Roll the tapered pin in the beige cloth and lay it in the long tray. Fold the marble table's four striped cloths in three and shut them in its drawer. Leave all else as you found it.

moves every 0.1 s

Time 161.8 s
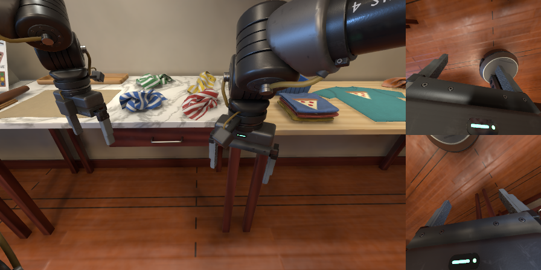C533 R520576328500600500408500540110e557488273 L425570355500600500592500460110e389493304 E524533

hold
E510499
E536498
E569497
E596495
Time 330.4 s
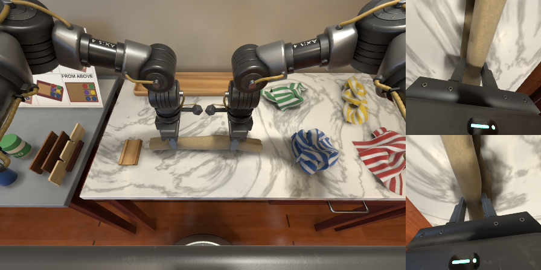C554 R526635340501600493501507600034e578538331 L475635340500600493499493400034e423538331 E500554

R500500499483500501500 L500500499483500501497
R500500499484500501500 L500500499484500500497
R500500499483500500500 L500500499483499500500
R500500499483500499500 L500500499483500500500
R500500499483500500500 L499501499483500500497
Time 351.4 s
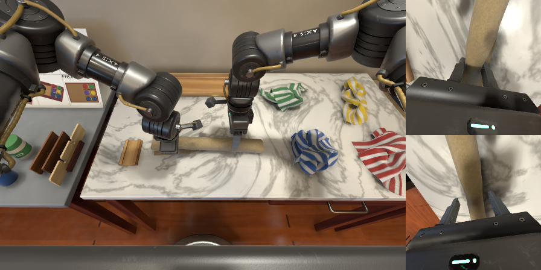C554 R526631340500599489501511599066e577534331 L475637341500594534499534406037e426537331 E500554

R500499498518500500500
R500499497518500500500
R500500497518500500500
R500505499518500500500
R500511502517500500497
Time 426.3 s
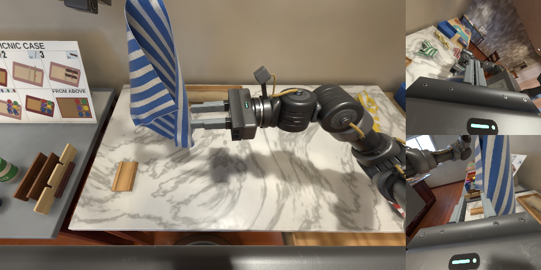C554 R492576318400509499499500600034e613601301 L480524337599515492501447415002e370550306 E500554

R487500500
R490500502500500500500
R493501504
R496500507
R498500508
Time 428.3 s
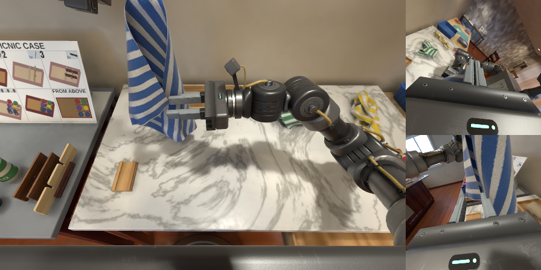C554 R480576325400509499499500600034e600601309 L480524337599515492501447415002e370550306 E500554

hold
hold
hold
hold
hold
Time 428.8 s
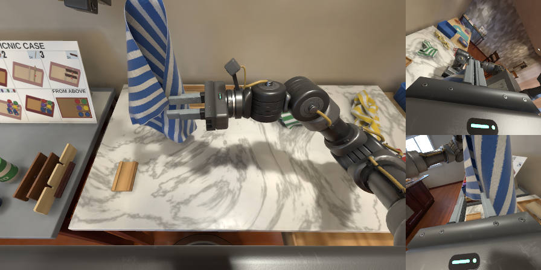C554 R480576325400509499499500600034e600602309 L480524337599515492501447415002e370550306 E500554

hold
hold
hold
hold
hold
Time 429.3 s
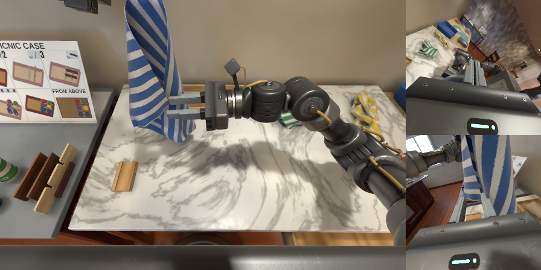C554 R480576325400509499499500600034e600602309 L480524337599515492501447415002e370550306 E500554

hold
hold
hold
hold
R504500500500500500503
R508500501500500500504
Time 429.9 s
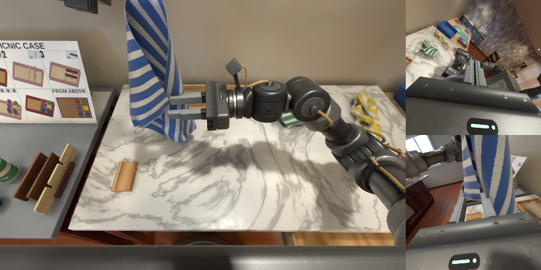C554 R481576325400509499499500600035e600601309 L480524337599515492501447415002e370550306 E500554

R509500502
R509499503500501500507
R506499505
R502500507500500500505
R499500508
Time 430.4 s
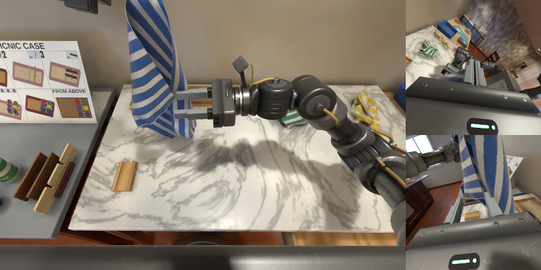C554 R484576328400509500500500600050e603601308 L480524337599515492501448415002e370550306 E500554

R498500507
R495500503
R492500500
R490500500
R491500500
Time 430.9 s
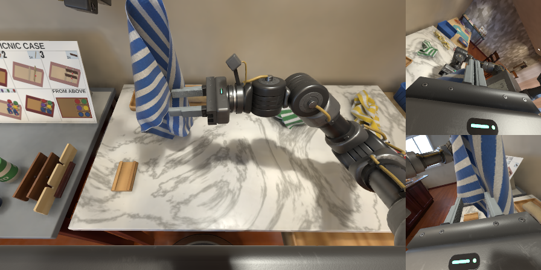C554 R480576329400509500500500600050e600600309 L480524337599515492501447415002e370550306 E500554

R491500499
R491500499
R491500500
R491500500
hold
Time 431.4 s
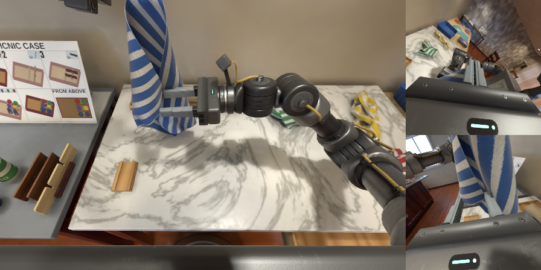C554 R476576329400509500500500600050e596601311 L480524337599515492501447415002e370550306 E500554

R498499500
hold
hold
hold
hold
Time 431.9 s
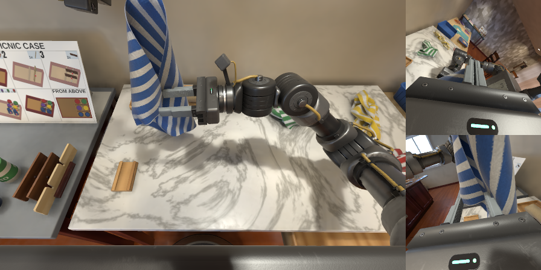C554 R475576329400509500500500600050e595601311 L480524337599515492501447415002e370550306 E500554

hold
hold
hold
hold
hold
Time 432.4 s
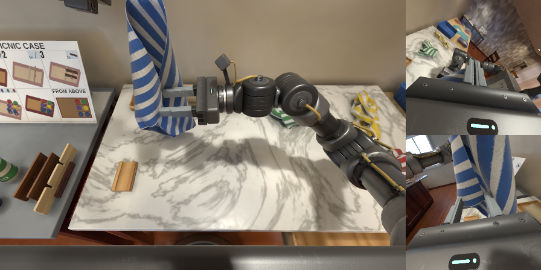C554 R475576329400509500500500600050e595601311 L480524337599515492501447415002e370550306 E500554

hold
hold
hold
hold
hold
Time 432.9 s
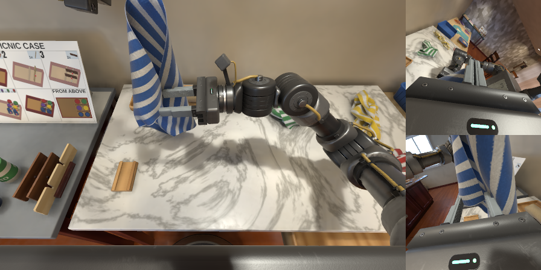C554 R475576329400509500500500600050e595601311 L480524337599515492501447415002e370550306 E500554

hold
hold
hold
hold
hold
R506499498
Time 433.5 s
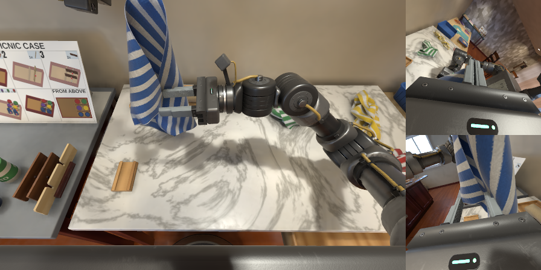C554 R475576329400509500500500600050e595601311 L480524337599515492501447415002e370550306 E500554

R512498497500500500496
R516498497
R517497497500499500495
R515495498
R511492498
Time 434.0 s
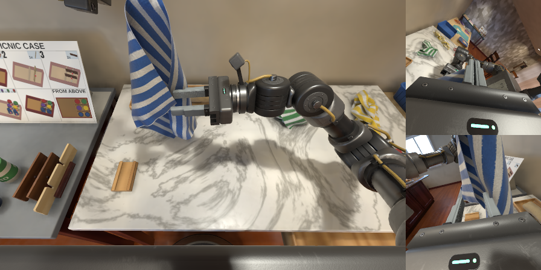C554 R483574328400509499499500600044e602599309 L480524337599515492501447415002e369550306 E500554

R505486498
R501480499
R499477499
R499477499
R499476499
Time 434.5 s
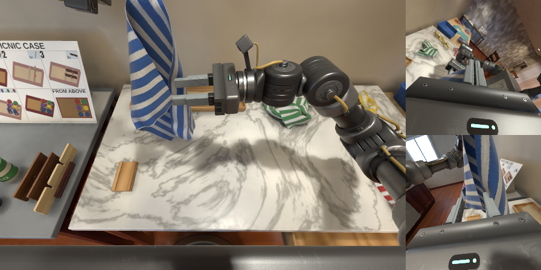C554 R484564327400509499499500600044e602593313 L480524337599515492501447415002e370550306 E500554

R499476500500500500497
R498477500
R497479499
R495485499
R492491500
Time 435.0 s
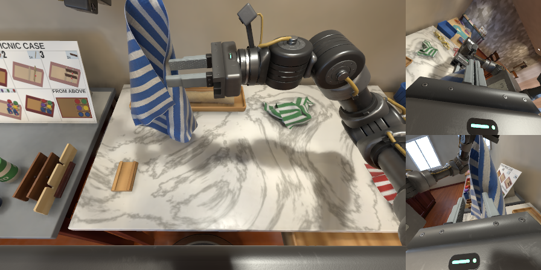C554 R483553327400509499499500600041e600585318 L480524337599515492501447415002e370550306 E500554

R489497500
R487499500
R486500500
R486501500
R486501501
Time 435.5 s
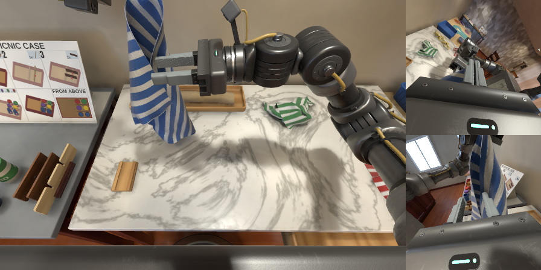C554 R476553327400509499499500600041e594584321 L480524337599515492501447415002e370550306 E500554

R486500501
R487500500
R488500500
R493500500
hold
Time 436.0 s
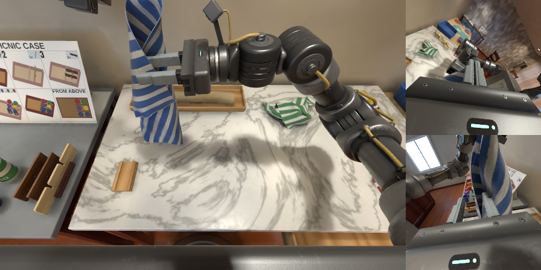C554 R469553327400509499499500600041e588584323 L480524337599515492501447415002e370550306 E500554

hold
hold
hold
hold
hold
